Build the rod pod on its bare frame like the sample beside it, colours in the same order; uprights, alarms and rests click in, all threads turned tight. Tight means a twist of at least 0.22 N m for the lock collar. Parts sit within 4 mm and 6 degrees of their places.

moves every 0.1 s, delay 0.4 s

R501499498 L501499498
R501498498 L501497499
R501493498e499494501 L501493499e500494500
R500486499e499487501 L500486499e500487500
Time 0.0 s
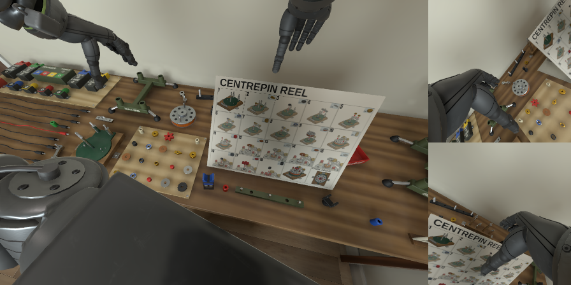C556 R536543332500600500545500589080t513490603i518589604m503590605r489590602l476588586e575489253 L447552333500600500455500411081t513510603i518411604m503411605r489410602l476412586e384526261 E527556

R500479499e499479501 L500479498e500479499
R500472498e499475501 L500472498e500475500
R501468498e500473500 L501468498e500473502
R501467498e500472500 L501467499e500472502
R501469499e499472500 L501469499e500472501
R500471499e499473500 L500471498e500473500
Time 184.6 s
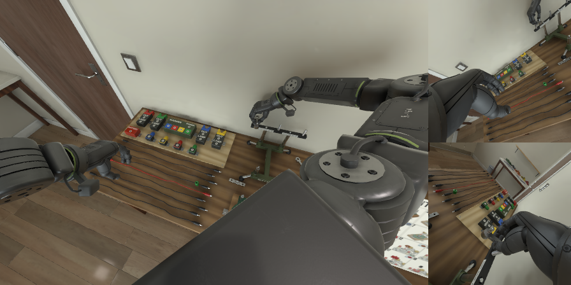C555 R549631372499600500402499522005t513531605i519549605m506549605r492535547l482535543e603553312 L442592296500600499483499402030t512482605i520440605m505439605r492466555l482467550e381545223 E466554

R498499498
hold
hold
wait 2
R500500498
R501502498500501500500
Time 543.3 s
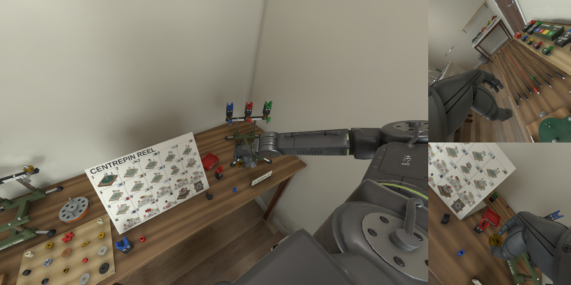C543 R529634360500600501434500575012t513522604i513557605m506537553r492536547l482535543e604558309 L302609232500600499582500558044t512489605i520433605m506432605r492466555l482467550e378549197 E470543

B500504500
B501510500
R500499499 B502518500
B502525500
Rt503513497i501487496 B503532500
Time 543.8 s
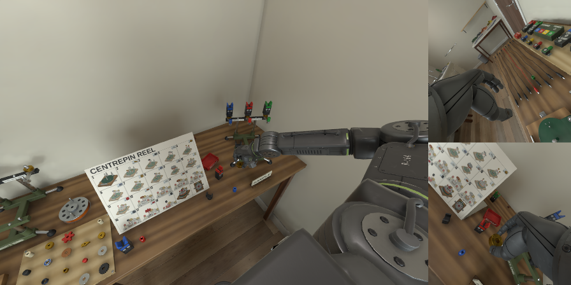C543 R529634360501600500433501574012t513522604i513557605m506537553r492536547l482535543e604558309 L302609232500600499582500558044t512489605i520433605m506432605r492466555l482467550e378549197 E470543

B503538500
B504544500
B504550500
B505555500
Rt500513497 B505559500
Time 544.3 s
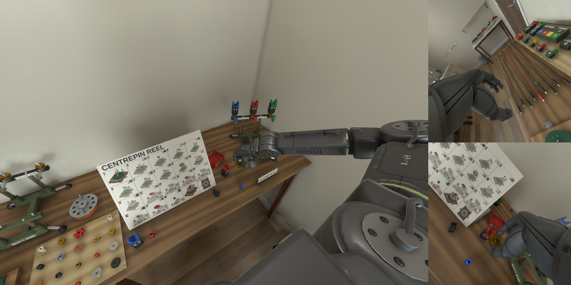C543 R529634360501600500433501574012t514522604i513557605m506537553r492536547l482535543e605558310 L301609231500600499582500558044t512489605i520433605m506432605r492466555l482467550e379549198 E470543

B506563500
B506566500
B506568500
B506569500
B506569500
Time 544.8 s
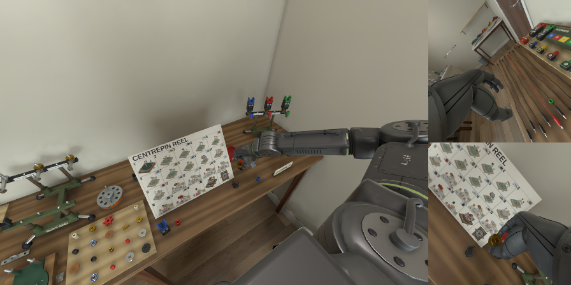C543 R529634360501600500433501574013t514522604i512556605m506537553r492536547l482535543e607558310 L301609231500600499582500558044t512489605i520433605m506432605r492466555l482467550e381549198 E470543

B506569500
B506568500
B506566500
Rt499514496 B505563500
B505560500
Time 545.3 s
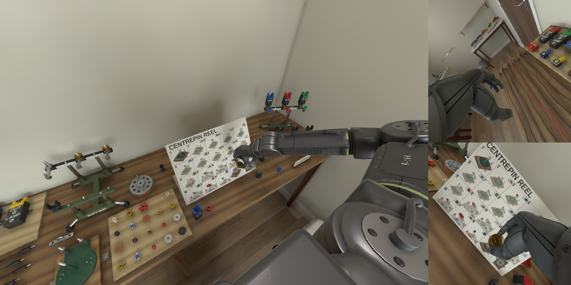C543 R529634360501600500433501574013t514522605i512556605m506537553r492536547l482535543e607558311 L302609232501600499582500558044t512489605i520433605m506432605r492466555l482467550e382549199 E470543

B505555500
B505550500
B504545500
Rt502513497 B503539500
B502533500
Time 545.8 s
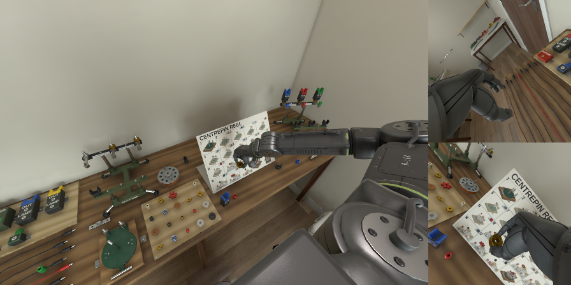C543 R529634360501600500433501574012t512522604i512556605m506537553r492536547l482535543e607558311 L302609232501600499582500558044t512489605i520433605m506432605r492466555l482467550e381549199 E470543

B502526500
B502518500
B501511500
B501505501
B505506505
